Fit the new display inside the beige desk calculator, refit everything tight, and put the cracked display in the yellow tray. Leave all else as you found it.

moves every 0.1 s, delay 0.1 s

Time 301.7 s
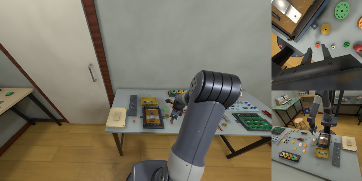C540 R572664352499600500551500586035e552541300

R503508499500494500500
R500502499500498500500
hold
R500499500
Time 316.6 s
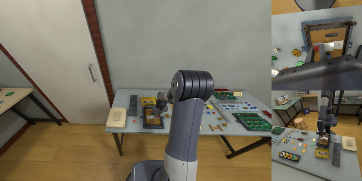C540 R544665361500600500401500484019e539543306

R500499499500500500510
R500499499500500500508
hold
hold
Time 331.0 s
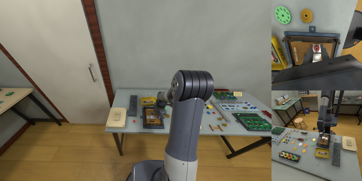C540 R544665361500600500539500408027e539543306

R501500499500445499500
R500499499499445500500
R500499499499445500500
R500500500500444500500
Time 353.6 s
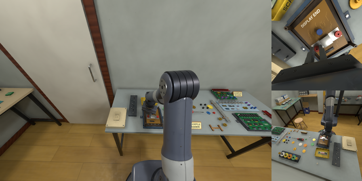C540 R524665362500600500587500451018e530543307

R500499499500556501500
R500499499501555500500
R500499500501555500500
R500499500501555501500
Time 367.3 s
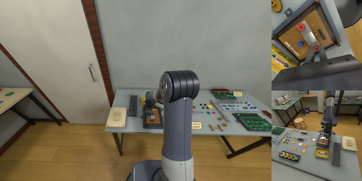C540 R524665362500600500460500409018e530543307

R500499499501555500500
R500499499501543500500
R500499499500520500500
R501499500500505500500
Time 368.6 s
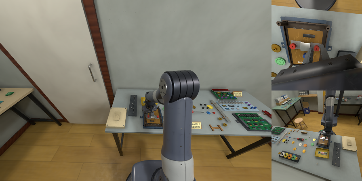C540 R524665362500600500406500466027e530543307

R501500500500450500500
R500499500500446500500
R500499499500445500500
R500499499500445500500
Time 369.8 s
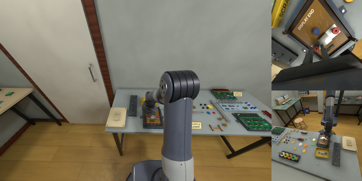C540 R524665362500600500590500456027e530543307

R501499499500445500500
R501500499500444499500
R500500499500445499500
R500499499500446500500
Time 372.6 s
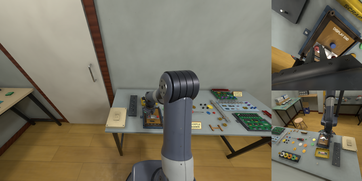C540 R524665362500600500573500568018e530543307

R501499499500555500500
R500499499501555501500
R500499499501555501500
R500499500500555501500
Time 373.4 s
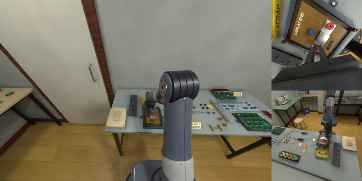C540 R524666362500600499559499420018e530544307

R500499499501556501500
R501499500500557500490
R501499499500557500490
R500499499501556500490
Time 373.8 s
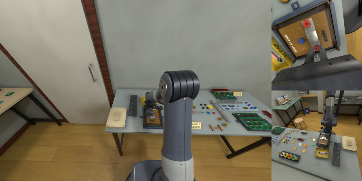C540 R524665362500600500480500402019e530544307

R500499499501556501491
R501499499500556501491
R501499499500543500490
R500499500500521500500
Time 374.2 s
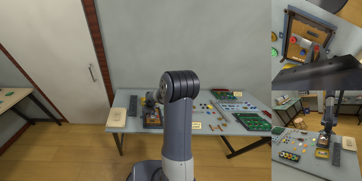C540 R524665362500600500414500449019e530543307

hold
hold
hold
hold
R500499499500500500510
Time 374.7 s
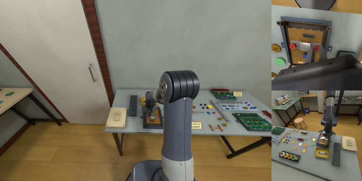C540 R524665362500600500406500466018e530544307

hold
hold
R501500499
R501498499500499500504
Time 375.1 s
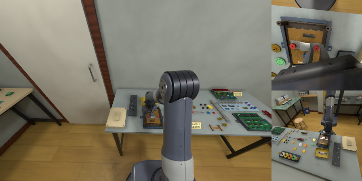C540 R524665362500600500406500466028e530543307

R501494499500498500500
R501490500500490500507
R501487500500477500500
R500487500500465500507
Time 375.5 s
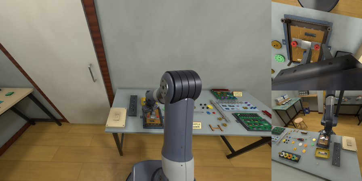C540 R524662362500600500411500455039e530543305

R500489499500455500500
R501491500500450500507
R502491500500448500500
R502491500500448500507
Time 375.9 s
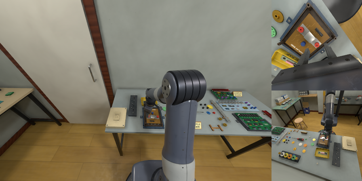C540 R524658362500600500460500409053e531541302

R502491501500448500500
R503492502500449500506
R504493502500448499500
R505495503500449499500
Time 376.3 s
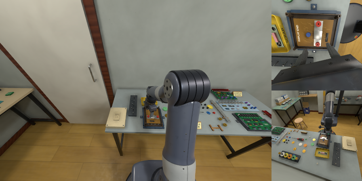C540 R525654363500600500537500407066e531540300

R506497504499449500500
R507499504499450500500
R507500505500451500500
R506500504500459500500
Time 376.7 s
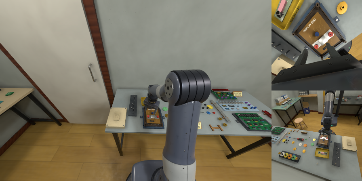C540 R528653365500600500591500458066e532540301

R504500502500471500500
R503499501500484500500
R502499500500494500500
hold
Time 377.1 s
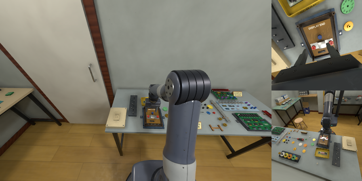C540 R529653366500600500600500495066e533540302

hold
R494499499
R485499499
R470498499
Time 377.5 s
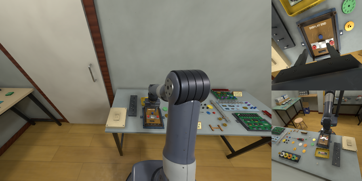C540 R527653366500600500600500495066e533540302

R457497498
R449497498
R444497498500499500500
R443497498
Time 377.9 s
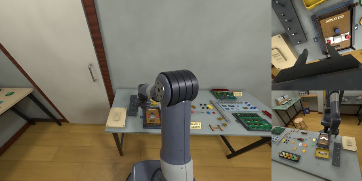C540 R508652365500600500600500495066e525541302

R443497497
R444497497
R443497498
R444499498
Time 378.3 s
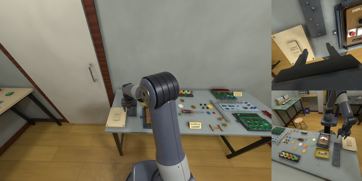C540 R482651365501600500600499496066e514544303

R447502498
R456508498
R468514498501499501500
R482514499
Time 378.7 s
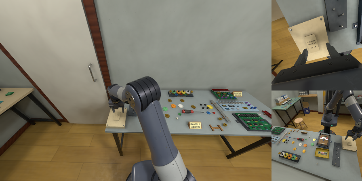C540 R461654364501600500600499496066e503550306

R493509499
R499504500
hold
hold
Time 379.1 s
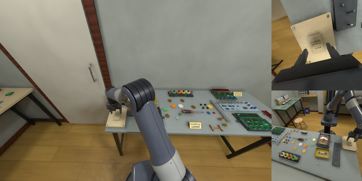C540 R457657365500600500600500497066e499553307

R501499499
R501500499
R501502499
R501506499
R501511499
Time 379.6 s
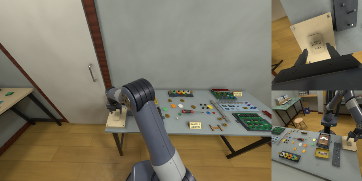C540 R457658365500600500600500497066e499553307

R501515498
R501516499
R501514499
R501509499
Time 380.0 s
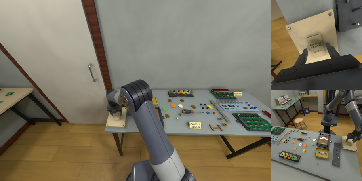C540 R457665364500600500600500497066e498555309

R501504499
hold
hold
R501499499500500500474
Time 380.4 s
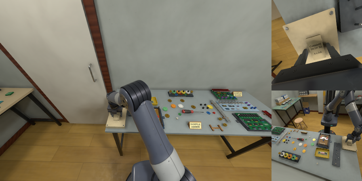C540 R457667364500600500600500497066e497557310

hold
hold
hold
hold
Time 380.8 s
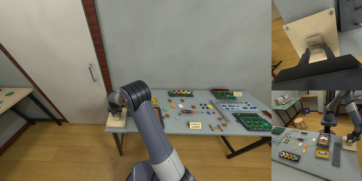C540 R457667364500600500600500497048e497557310

hold
hold
R500499500500500500490
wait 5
R501495499
R501489499
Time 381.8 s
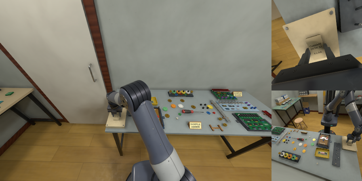C540 R457667364500600500600500497047e497557310

R501479499
R503470500
R511465500
R522465500
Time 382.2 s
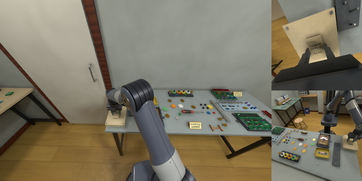C540 R458659364500600500600500497047e499553308

R537473500
R550484501
R557492501500501500500
R559497501
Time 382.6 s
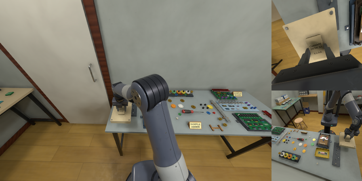C540 R473648365500600500600500497047e509545302

R560499501
R560499501
R560498501
R559499501
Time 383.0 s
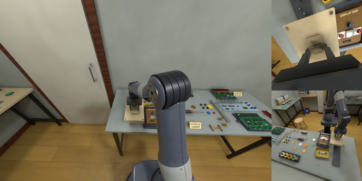C540 R498647365500600500600500496047e521540300

R558500500
R556502500
R547508501
R537513501
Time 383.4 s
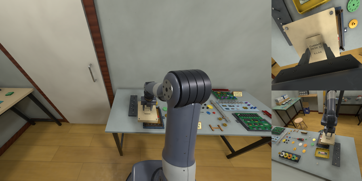C540 R523648365499600500600501496047e531539298

R521513500
R509509499500501500500
R503505499
hold
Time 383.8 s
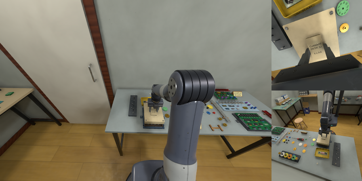C540 R534653365500600500600500495047e535540301

hold
hold
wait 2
R500501499
R500504499
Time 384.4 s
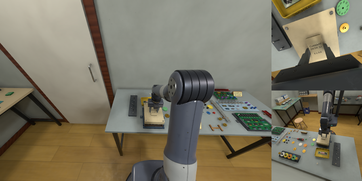C540 R534654365500600500600500495047e535540301

R500507499500499499500
R500510499
R501512499
R501511500
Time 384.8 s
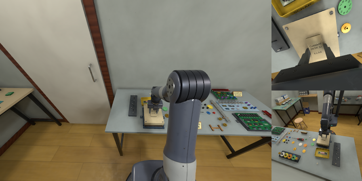C540 R534658365500600500600500496047e535541303

R501508500
R500505499
R500503499
hold
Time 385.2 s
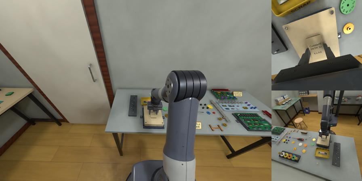C540 R534662365500600500600500496047e535543306

hold
R501500499500500500516
hold
hold
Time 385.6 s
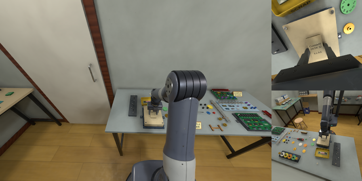C540 R534662365500600500600500496056e535543306

hold
hold
R500495499
R501489500
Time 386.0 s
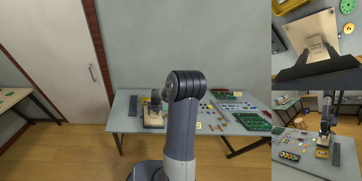C540 R534662365500600500600500496063e535543306

R506481501500495497500
R514476501498489494497
R527479504496482490500
R539486506494477486500
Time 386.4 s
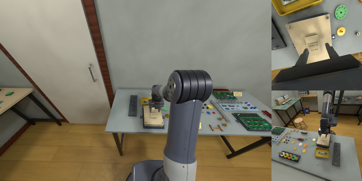C540 R538654366506600499600494508060e535541303

R546493508492474484500
R550497509491473484500
R551498509490473484500
R550498508489474484496
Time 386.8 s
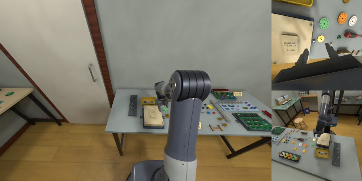C540 R559651369530595494585476547060e538543306

R550498509487475484500
R551498510486475484500
R551499509485475484500
R550500509484476484500
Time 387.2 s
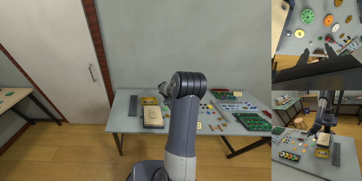C540 R581650374554584492554473580056e541547312

R547504509484477484500
R544510509483478484500
R535517507484480486500
R525521505486483488500
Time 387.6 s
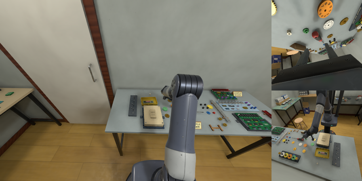C540 R601653377574567494519488597056e546554320

R514518502490489491500
R505512501494494494500
R501505500498497497500
hold
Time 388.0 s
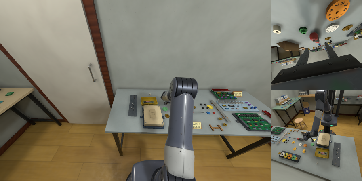C540 R606659379582557497504500600056e548562326

hold
hold
R502502499
R504506498
R507512498
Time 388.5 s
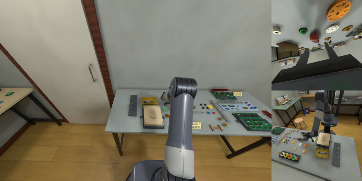C540 R607660379582557497503500600056e549562327

R509517498500500501500
R510518498
R510517498
R510514499
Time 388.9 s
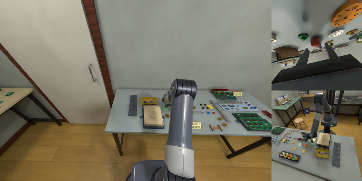C540 R610667378582558497504500600056e551566329

R509510499
R506506498
R504503499
hold
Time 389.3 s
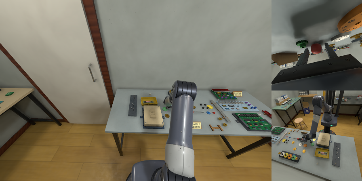C540 R614672378582558497504500600056e554570331

hold
R500499499500499500494
hold
R500500499500500500494
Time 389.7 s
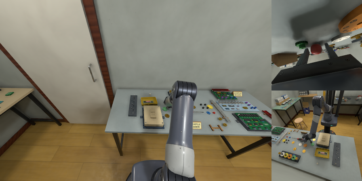C540 R615672378582558498503500600053e555570331

R500500499500500500494
R500499499500500500494
R500499499500500500494
R500499499500500500494
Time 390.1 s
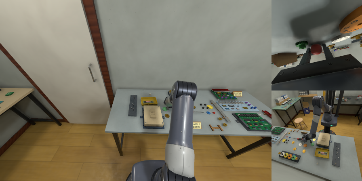C540 R615672378582558498503500600041e555570331

R500499499500500500494
R500499499500500500494
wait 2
R500499499500500500494
hold
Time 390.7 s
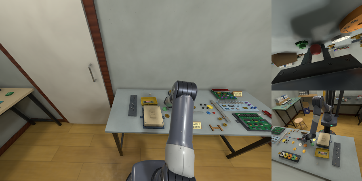C540 R615672378582558498503500600033e555570331

hold
hold
hold
R499500499
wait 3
R500495499
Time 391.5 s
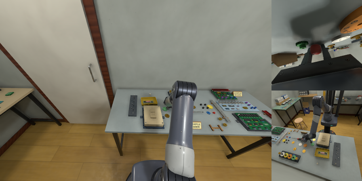C540 R614672378582557498503500600033e554570331

R499488499500501500500
R497478500500503501500
R494470501499505502500
R489467501497508503500
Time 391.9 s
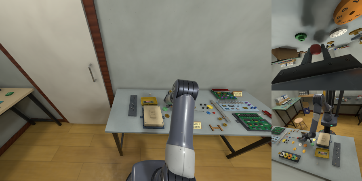C540 R613666378581559495506501600033e554567329

R484467502496511505500
R479470502496512507500
R476473501497511509500
R475476501497510510500
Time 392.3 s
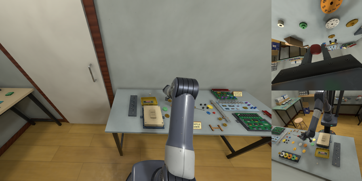C540 R605652379573566479521508597033e550562326

R475478501497510510500
R476480502497509511500
R477481502498508512500
R479481502498508514500
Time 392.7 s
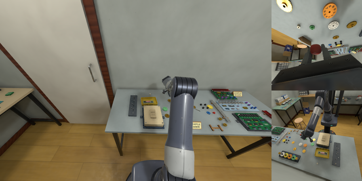C540 R594643380556576467533516593033e548561325

R480481502499507515500
R483481502500506516500
R485480502501505516500
R487479502502504517500
